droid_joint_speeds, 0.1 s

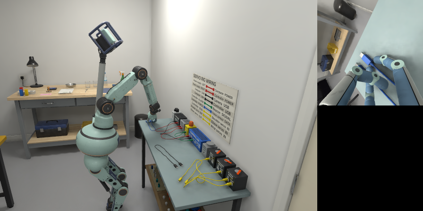R joints -15 36 116 -102 -34 -146, 398 265 18, 2 60 -80, -1 -80 -60, 27, tips 0 28 103, 17 8 146, -16 8 146. Torso joints 266. Base. Camera -18 -1521 795, 25 91 -32, 97 -26 3

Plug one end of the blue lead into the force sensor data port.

[0.00, 0.00, 0.00, 0.00, 0.00, 0.00, 0.79, 0.000, 0.000, 0.000, -0.008, 0.031, 0.012, 0.002, 0.035, 0.003, 0.000, 0.000, 0.000, 0.00]
